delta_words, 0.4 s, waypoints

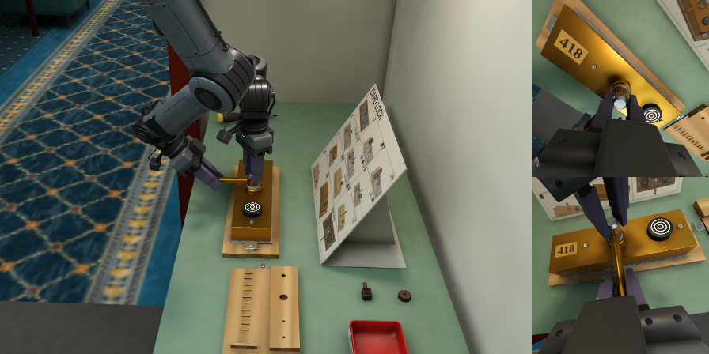R -107 764 1160, 71 71 -2, -3 0 -100, 21. L -15 738 1158, 0 100 1, 50 0 -87, 26. Base. Camera 849, 1 54 84, 100 -2 0

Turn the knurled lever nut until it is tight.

R near 1 tipaway 0 close 1 L right 1 near 1 cw 48 close 10 B501500500
